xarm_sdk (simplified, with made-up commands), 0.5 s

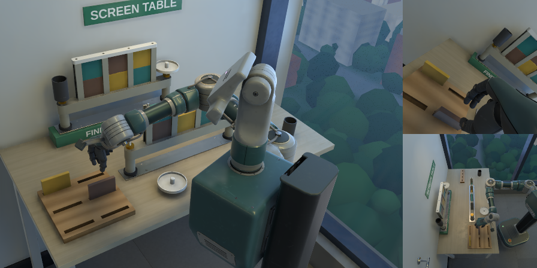R 571 -16 155, 2 0 -100, 96 -30 2, 25, tips 15 27 125, 24 66 125, 6 67 125, -10 40 66, -22 39 59. Base. Camera -298 678 1073, 47 -67 -58, -78 -62 7
arm.set_servo_cartesian([570.8, -15.6, 154.7, 179.0, -0.6, 72.8])
arm.set_gripper_position(219)
arm.move_thumb(15.0, 26.9, 124.6)
arm.move_index(24.0, 66.5, 125.5)
arm.move_middle(6.2, 66.8, 125.5)
arm.move_ring(-9.6, 40.4, 65.5)
arm.move_little(-21.6, 38.5, 59.3)
base.move(0.0, 0.0, 0.0)

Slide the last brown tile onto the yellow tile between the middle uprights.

arm.set_servo_cartesian([570.3, -13.6, 115.8, 178.9, -0.7, 72.8])
arm.set_gripper_position(222)
arm.move_thumb(15.2, 26.5, 124.7)
arm.move_index(23.8, 67.4, 126.0)
arm.move_middle(6.1, 67.0, 125.6)
arm.move_ring(-9.6, 40.4, 64.9)
arm.move_little(-21.4, 38.5, 59.4)
